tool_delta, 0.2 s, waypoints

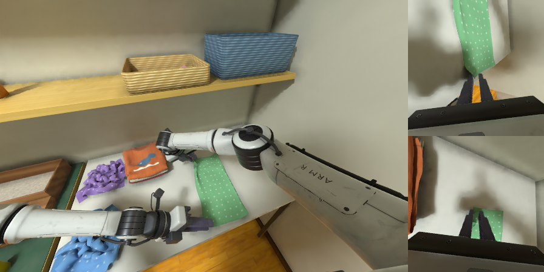R -57 545 468, 30 85 43, 88 -42 22, 16. L 12 554 167, 74 64 18, 62 -77 15, 17. Base. Head -12 40. Camera 1378, 0 64 77, 100 0 0

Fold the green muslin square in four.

R499510487511499506500 L502505483501500500500 B500500500 E501499
